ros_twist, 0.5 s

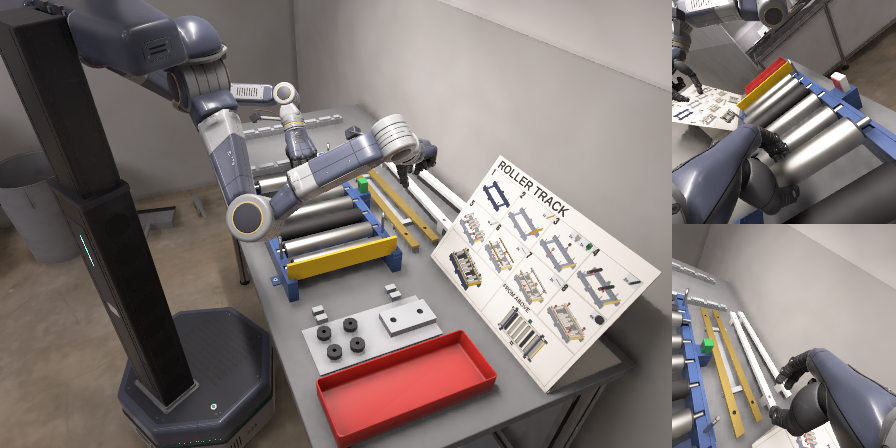R 363 -552 231, 24 5 -97, 95 17 25, 30, tips 15 24 124, 24 69 126, 6 69 125, -10 40 65, -21 39 59. L 363 -192 84, -7 -8 -99, 50 86 -11, 33, tips 15 -21 124, 24 -69 126, 6 -70 125, -10 -43 56, -22 -42 51. Base. Camera -445 -994 794, 61 50 -61, 63 -78 -1

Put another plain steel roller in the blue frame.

right_twist: {linear: {x: 0.000, y: 0.000, z: 0.000}, angular: {x: 0.00, y: 0.00, z: 0.00}}
right_gripper: {position: 0.030}
right_thumb: {thumb_x: 0.000, thumb_y: 0.000, thumb_z: 0.000}
right_index: {index_x: 0.000, index_y: 0.000, index_z: 0.000}
right_middle: {middle_x: 0.000, middle_y: 0.000, middle_z: 0.000}
right_ring: {ring_x: 0.000, ring_y: 0.000, ring_z: 0.000}
right_little: {little_x: 0.000, little_y: 0.000, little_z: 0.000}
left_twist: {linear: {x: -0.001, y: -0.001, z: -0.044}, angular: {x: 0.00, y: 0.00, z: 0.00}}
left_gripper: {position: 0.019}
left_thumb: {thumb_x: 0.000, thumb_y: 0.000, thumb_z: 0.000}
left_index: {index_x: 0.000, index_y: 0.000, index_z: 0.000}
left_middle: {middle_x: 0.000, middle_y: 0.000, middle_z: 0.000}
left_ring: {ring_x: 0.000, ring_y: 0.000, ring_z: 0.000}
left_little: {little_x: 0.000, little_y: 0.000, little_z: 0.000}
cmd_vel: {linear: {x: 0.000, y: 0.000}, angular: {z: 0.000}}
